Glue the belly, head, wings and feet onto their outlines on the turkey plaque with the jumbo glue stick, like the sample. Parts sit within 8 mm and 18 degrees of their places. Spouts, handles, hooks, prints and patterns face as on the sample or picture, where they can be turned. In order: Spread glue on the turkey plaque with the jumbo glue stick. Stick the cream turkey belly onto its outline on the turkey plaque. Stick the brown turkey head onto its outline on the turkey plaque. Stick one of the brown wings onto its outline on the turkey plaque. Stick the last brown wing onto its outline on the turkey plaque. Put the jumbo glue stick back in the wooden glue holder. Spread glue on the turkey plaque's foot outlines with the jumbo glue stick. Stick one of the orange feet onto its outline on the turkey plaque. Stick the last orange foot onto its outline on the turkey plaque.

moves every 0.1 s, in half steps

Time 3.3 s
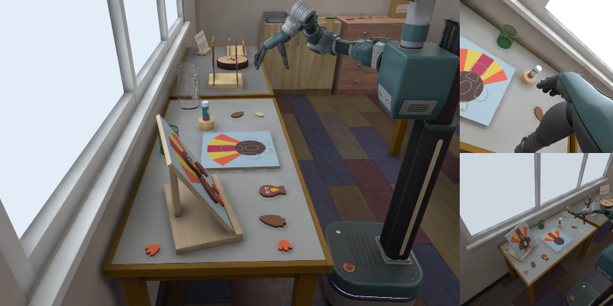C530 R542595581500600500400500507096t515488623i521606624m504606625r487607622l472604602e604587642

R502498496
B500505505
B501517518
B501534536
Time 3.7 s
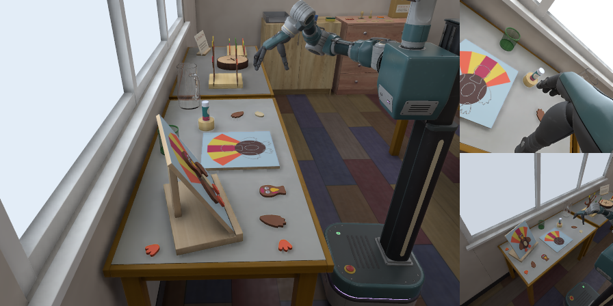C530 R541595575500600499400500504096t515488623i521606624m504606625r487607622l472604602e602587639

B501549552
B500558560
B500559560
B500551552
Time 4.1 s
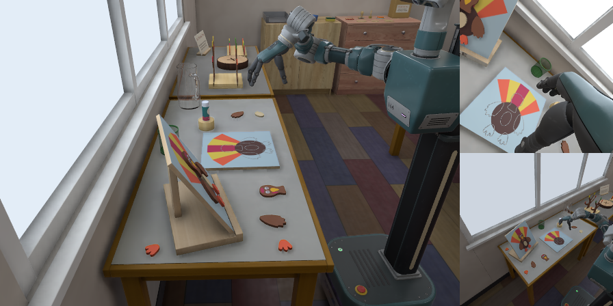C530 R534595529500600500401500487096t515488623i521606624m504606625r487607622l472604602e584586606

R505500509 B500537539
B500520522
hold
hold
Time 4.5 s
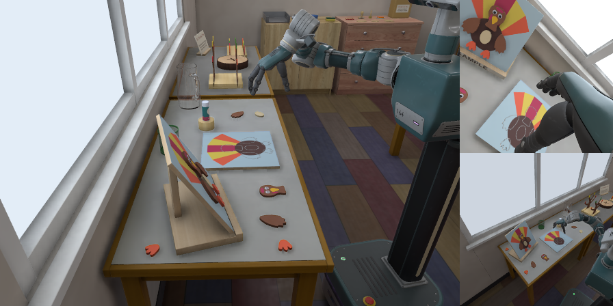C530 R534595514500600500402500482096t515488623i521606624m504606625r487607622l472604602e578587590

hold
hold
hold
hold
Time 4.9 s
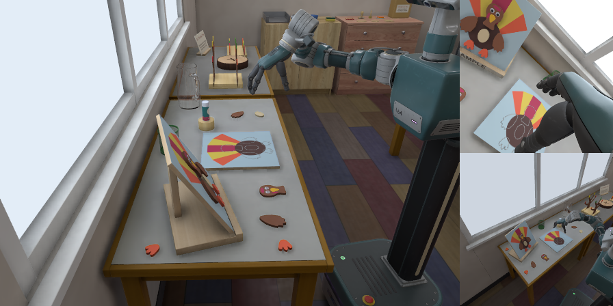C530 R533595516500600500402500482096t515488623i521606624m504606625r487607622l472604602e578587591

hold
hold
hold
hold
Ri501500500r500489501l500498501
